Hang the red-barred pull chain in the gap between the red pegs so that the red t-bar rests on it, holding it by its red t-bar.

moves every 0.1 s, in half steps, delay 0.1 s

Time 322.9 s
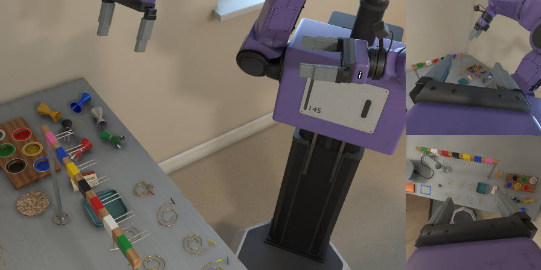C544 R463669490478590463416502555094e557636519 L558659473402507518518501598094e691669439

hold
R500510500498498500500e501502492
R500524502498494502500e504506481
R498554504494486505500e504508481
R497588508490476505500e499506486
R497614512488468505500e488504483
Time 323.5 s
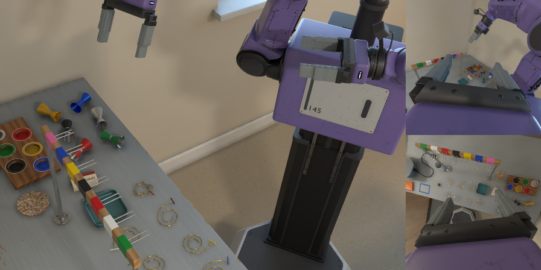C544 R463676490479589459413502550094e558637517 L558659473402507518518501598094e691669439

R498622516487462507500e473506475
R498620518487460507500e458504478
R500614520486458505500e441504478
R502610522488456503500e426504485
R504606524488456503500e416510480
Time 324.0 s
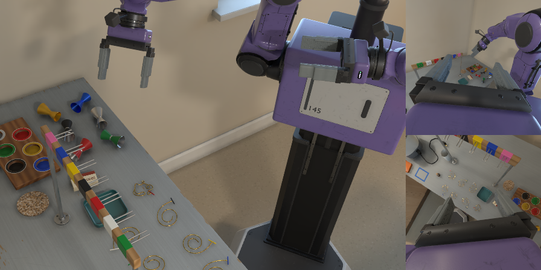C544 R462703494490583445402502521094e551638512 L558659473402507518518501598094e691669439

R504604524488458501500e408516485
R504602524490458501490e405518496
R504600524490458501500e400520508
R507600525490456501477e397526512
R509600525492456499500
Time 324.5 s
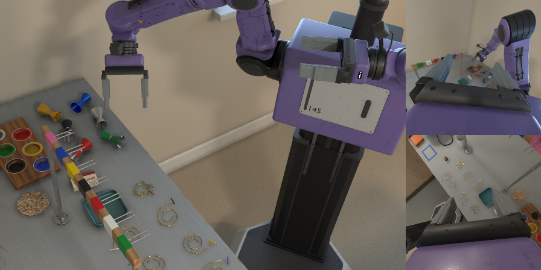C544 R463726499509578438401501486072e530641510 L558659473402507518518501598094e691669439

R509602525492456499482
R509604525492458499500e401554510
R509608527492458499483e402564506
R511612527494458497500e408574503
R511616527496456496492e412582503
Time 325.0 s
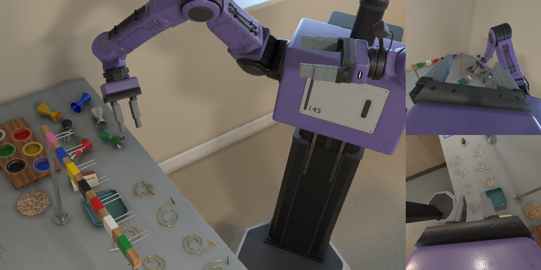C544 R465750505532573440412500453035e506651513 L558659473402507518518501598094e691669439

R513620527496458498500e422590500
R513622525496460500500e431594497
R516626522498464500500e441598496
R516626516500468500500e451598495
R515614513502478500500e463588496
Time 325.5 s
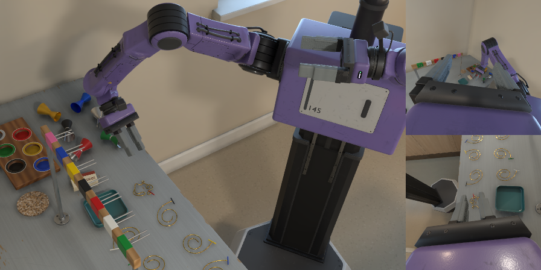C544 R468779511552570451431500427027e488672513 L558659473402507518518501598094e691669439

R513596507e474572499
R510570503e484550500
R508548499
R504526498
R502510498500500502500
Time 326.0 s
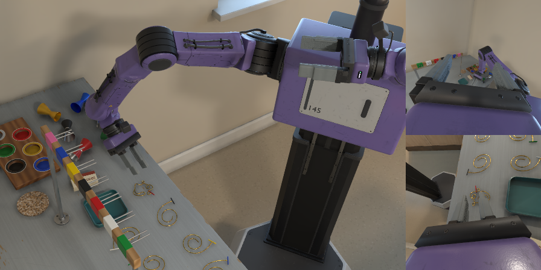C544 R471797512555570455437500423027e481688514 L558659473402507518518501598094e691669439

R500502500
hold
hold
R509504491500502500490
R518510480
R531518467500502500500
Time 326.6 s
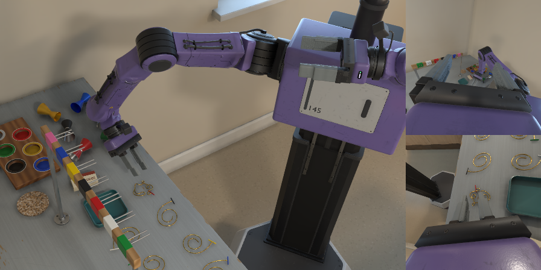C544 R472798511555571455436500423017e482689513 L558659473402507518518501598094e691669439

R538526460
R540528460500502500500
R537528464e508512477
R525522473500502500500
R516514482
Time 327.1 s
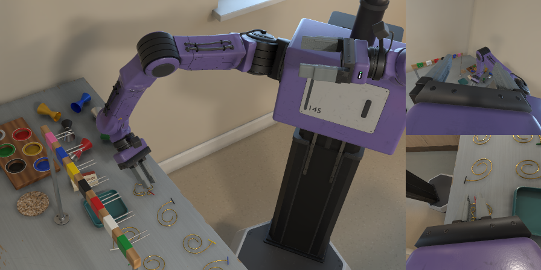C544 R479803503554571454435500424017e483690509 L558659473402507518518501598094e691669439

hold
R504502498
hold
hold
R502506498
R504514496
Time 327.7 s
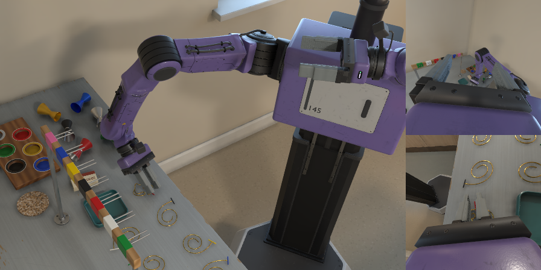C544 R481805501554571454435500424017e483691508 L558659473402507518518501598094e691669439

R504518496
R502518498500500502500
R500516500
R500514500
hold
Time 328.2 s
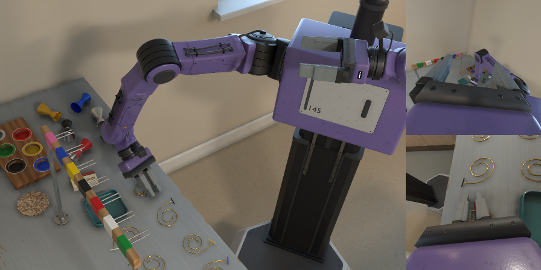C544 R482809500553571454435500424017e483694508 L558659473402507518518501598094e691669439

R500510500500500500483
hold
hold
hold
R500510496
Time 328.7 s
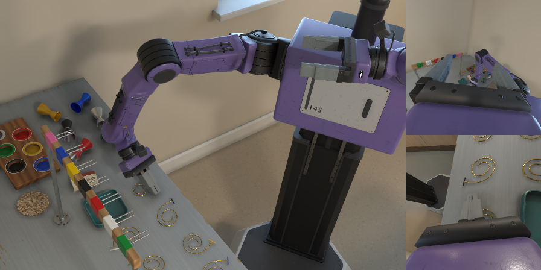C544 R482809501554570454435500424001e482694508 L559659473402507518518501598094e691669439

R503506494
R509500489
R518498482
R528492475
R529480473e518476476
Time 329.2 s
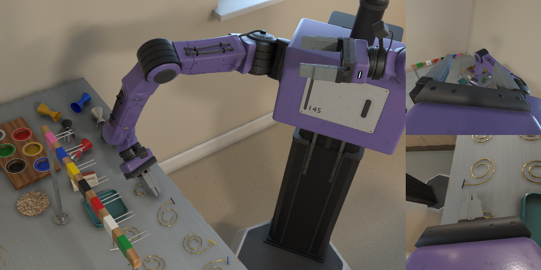C544 R483809499553571454435500424002e483693507 L558659473402507518518501598094e691669439

R530468475
R524456479
R519452486
R511456491
R506466495
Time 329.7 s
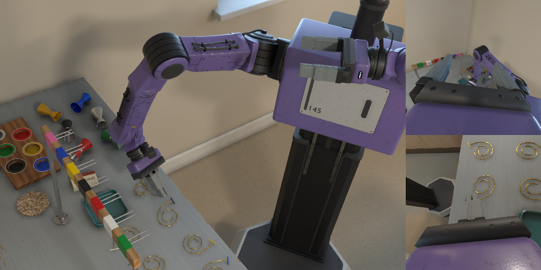C544 R489801494553571454435499424002e488685503 L558659473402507518518501598094e691669439

R504480498
hold
hold
R500500500
hold
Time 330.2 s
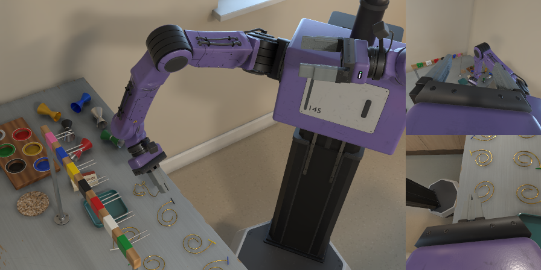C544 R490797493553571454435500424002e489680503 L558659473402507518518501598094e691669439

hold
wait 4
R500484500
R500464500500502500500
R500428500500504500500e532440499
R500398500500506500500e547418503
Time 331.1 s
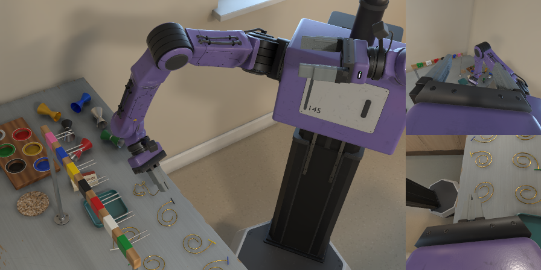C544 R490794493553571454435500424002e490678503 L558659473402507518518501598094e691669439

R500380498500506500500e559406508
R502374498500506498500e566404515
R500372500500506498500e572410521
R500372500500506498500e577414526
R500372498500508498500e580420532
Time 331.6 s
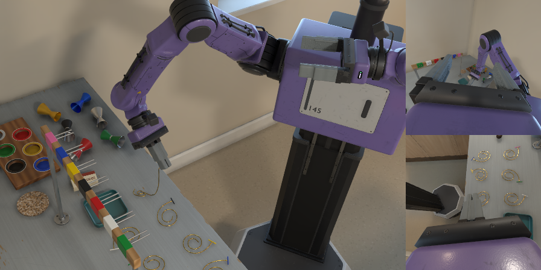C544 R490769493550571451431499428002e504658505 L558659473402507518518501598094e691669439

R500372496500508498500e582428536
R499374488500508498500e584438538
R496376476500508498500e585452524
R494384456500508498500e581466508
R490392437500508498500e571480491
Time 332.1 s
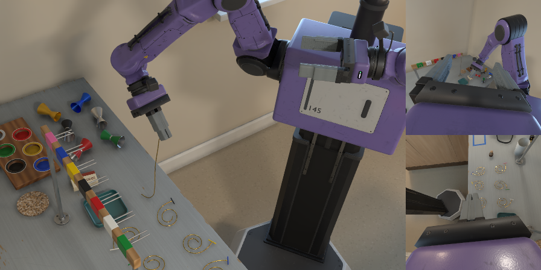C544 R489740491547571448426500432002e523642512 L558659473402507518518501598094e691669439

R487412413498508498500e556494482
R486430397498508498500e536500480
R484454383498508498500e518506480
R481470375498508500500e504510476
R481486371500508500500e495518466
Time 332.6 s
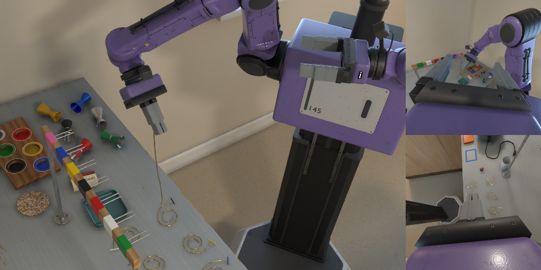C544 R487721472544571445422500437002e535640509 L558659473402507518518501598094e691669439

R481494373498508500500e488522461
R482500381e482526462
R479500392498506500500e478528464
R477500410e471526475
R474500424e466522481
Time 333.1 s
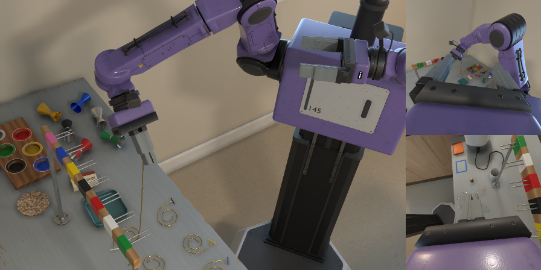C544 R482719443542571443419500441002e530646500 L558659473402507518518501598094e691669439

R472500443
R473500456
R479502472
R484500484
R491500493
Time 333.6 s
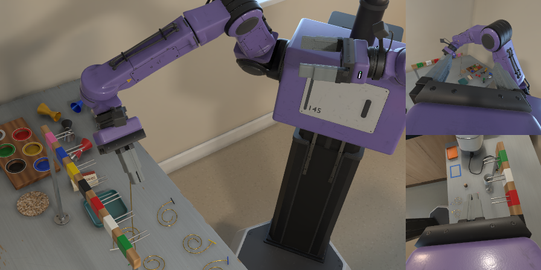C544 R476719432541571443419500442002e524650498 L558659473402507518518501598094e691669439

hold
hold
hold
hold
hold
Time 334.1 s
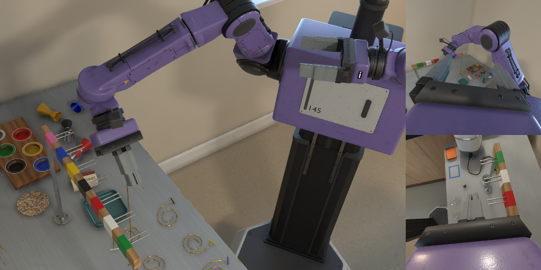C544 R476719431541571443419500442002e524650498 L558659473402507518518501598094e691669439

hold
hold
hold
hold
hold
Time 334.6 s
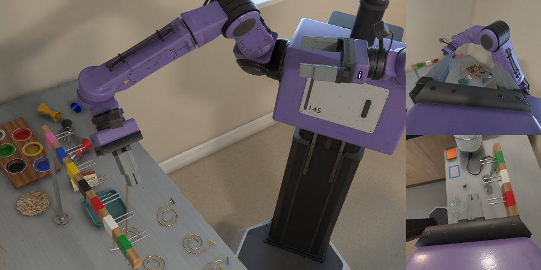C544 R476719431541571443419500442002e524650498 L558659473402507518518501598094e691669439

hold
hold
hold
hold
hold
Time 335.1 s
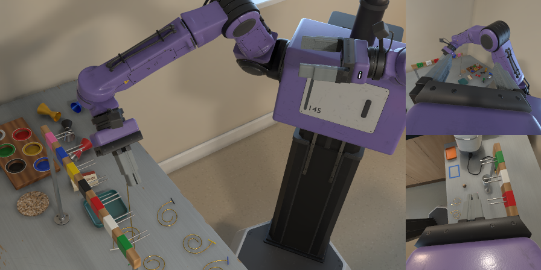C544 R476719431541571443419500442002e524650498 L558659473402507518518501598094e691669439

hold
hold
hold
hold
hold
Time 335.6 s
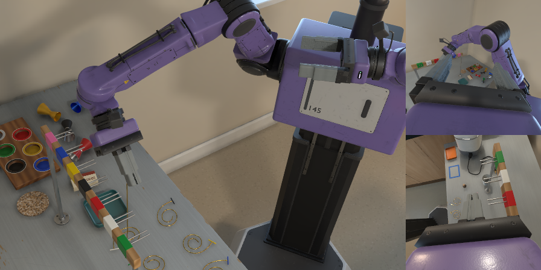C544 R476719431541571443419500442002e524650498 L558659473402507518518501598094e691669439

hold
hold
hold
hold
hold
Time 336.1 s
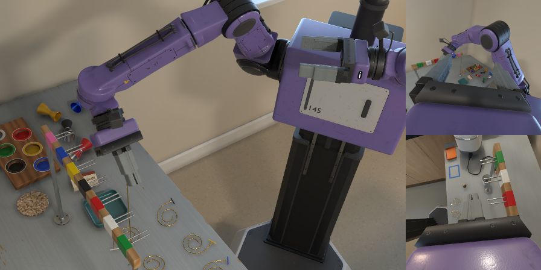C544 R476719431541571443419500442002e524650498 L558659473402507518518501598094e691669439

hold
hold
R497500488
R492502479
R485504473
R481506476
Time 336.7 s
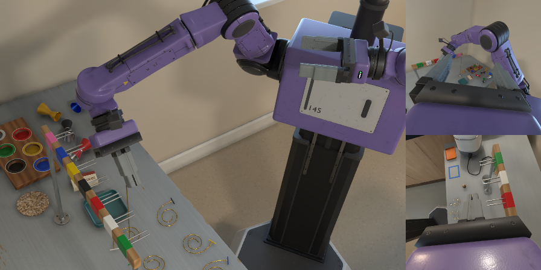C544 R475719429541571443419500442002e523651497 L558659473402507518518501598094e691669439

R478504480
R478502484
R478502486
R478502484e481522490
R478504484e481524488
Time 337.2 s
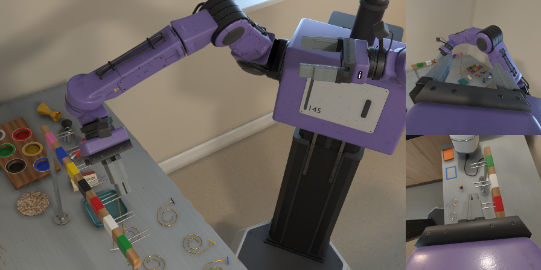C544 R470720425541571443419500442002e518655495 L558659473402507518518501598094e691669439

R478504484
R485508489
R493508495
hold
hold
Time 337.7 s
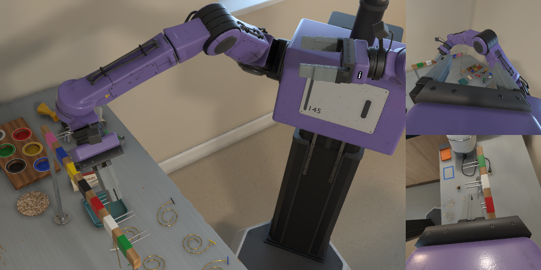C544 R466721422541571443419500442002e514659494 L558659473402507518518501598094e691669439

hold
hold
hold
hold
hold
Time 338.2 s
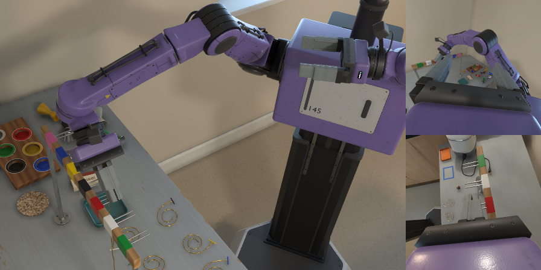C544 R467721422541571443419500442002e514659494 L558659473402507518518501598094e691669439

hold
hold
hold
hold
hold
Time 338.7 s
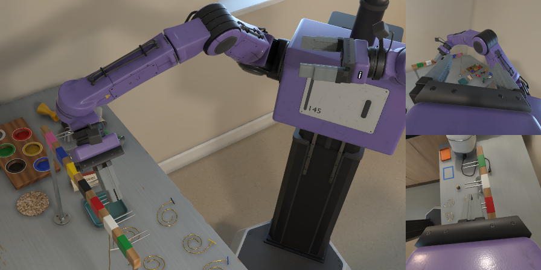C544 R467721422541571443419500442002e514659494 L558659473402507518518501598094e691669439

hold
hold
hold
hold
hold
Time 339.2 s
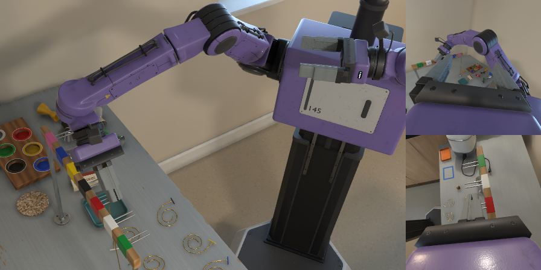C544 R467721422541571443419500442002e514659494 L558659473402507518518501598094e691669439

hold
hold
hold
hold
hold
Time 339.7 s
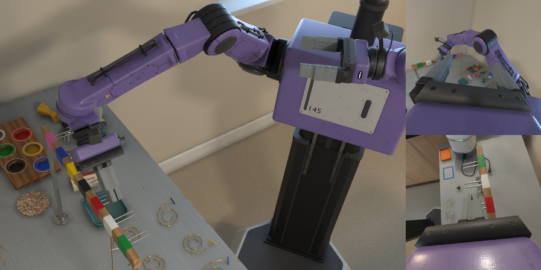C544 R467721422541571443419500442002e514659494 L558659473402507518518501598094e691669439

hold
hold
hold
hold
hold
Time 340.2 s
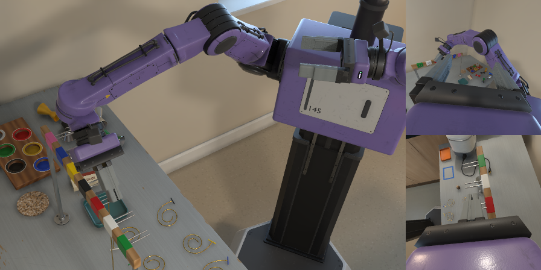C544 R467721422541571443419500442002e514659494 L558659473402507518518501598094e691669439

hold
hold
hold
hold
R500500500500498500512
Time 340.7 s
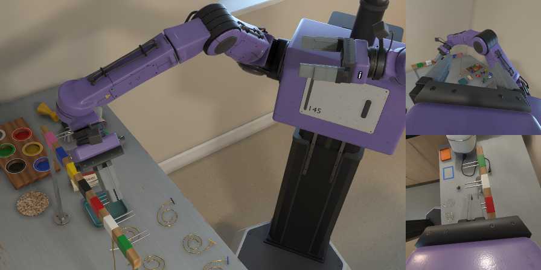C544 R467721422541571443419500442002e514659494 L558659473402507518518501598094e691669439

hold
hold
hold
hold
R500494502
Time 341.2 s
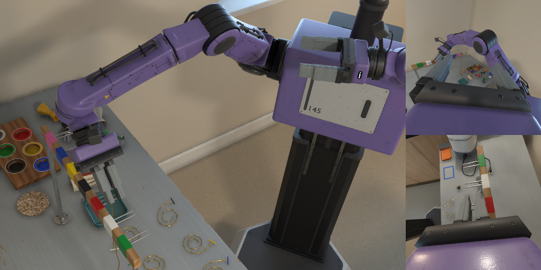C544 R467722422542571443419500441014e514660494 L558659473402507518518501598094e691669439

R500484504500500500503
R501470514
R505458526500500500522
R508448541
R509444553500500500507e525458532
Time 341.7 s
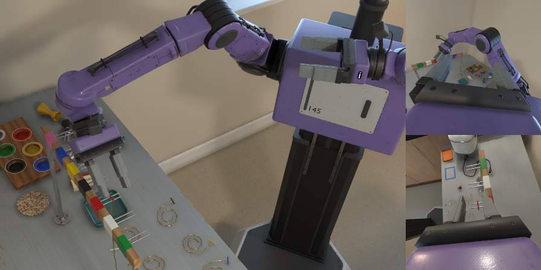C544 R467716425542571443419500441039e515657496 L558659473402507518518501598094e691669439

R510446563e528458535
R513452567e528460537
R512458563e524464538
R510464557e520468534
R506474544e515478527
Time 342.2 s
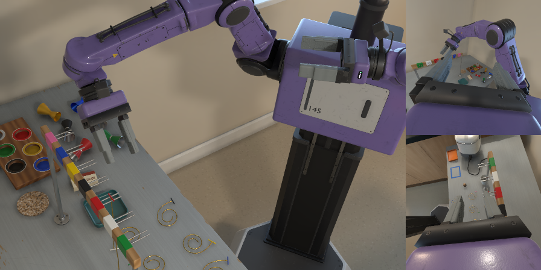C544 R469704439541571442419499442046e521647504 L558659473402507518518501598094e691669439

R505484532
R504492516
hold
hold
hold
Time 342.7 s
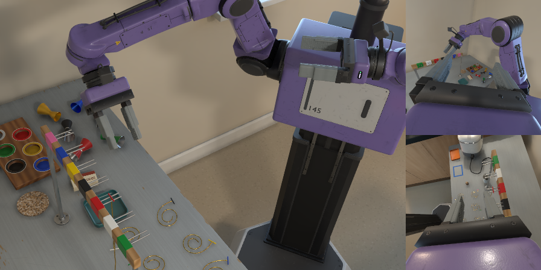C544 R470702444541571443419500441046e523644508 L558659473402507518518501598094e691669439

hold
hold
hold
hold
hold
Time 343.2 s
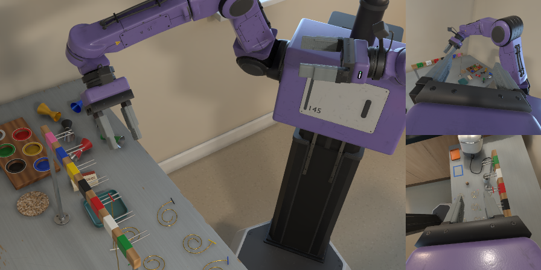C544 R470702444542571443419500441046e523644508 L558659473402507518518501598094e691669439

hold
hold
hold
hold
hold
